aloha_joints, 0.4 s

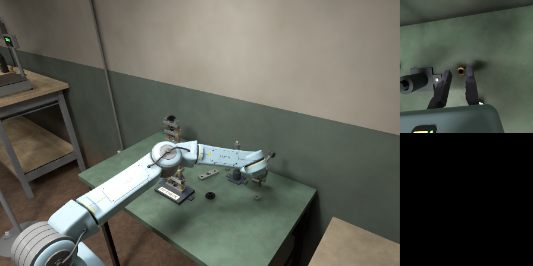R joints -3 80 -62 53 -64 -64 -48, 828 -191 45, 58 7 -81, 11 -99 -1, 28. Torso joints 492. Base. Camera -26 -592 767, 67 58 -47, 63 -77 -5
[-0.059, 1.402, -1.077, 0.933, -1.119, -1.120, -0.840, 0.39, 0.492, 0.000, 0.000, 0.000]

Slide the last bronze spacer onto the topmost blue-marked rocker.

[-0.067, 1.452, -1.102, 0.925, -1.061, -1.114, -0.864, 0.39, 0.493, 0.000, 0.000, 0.000]
